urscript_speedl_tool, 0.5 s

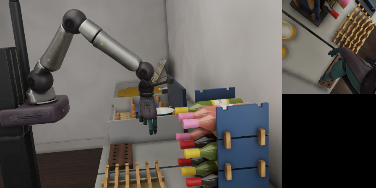R 18 373 1259, -2 74 67, 1 67 -74, 86, tips 15 -3 125, 23 98 126, 7 99 126, -10 40 66, -21 39 59. Base. Camera 556, -2 19 98, 100 8 0

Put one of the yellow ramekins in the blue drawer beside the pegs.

speedl(in_tool([0.077, -0.033, 0.028, -0.22, -0.39, -0.51]), a=5)
rq_move(0)
set_thumb([-0.001, -0.008, -0.002])
set_index([0.001, 0.007, -0.003])
set_middle([0.000, 0.000, 0.000])
set_ring([0.000, 0.000, 0.000])
set_little([0.000, 0.000, 0.000])
set_base([0.000, 0.000, 0.000])
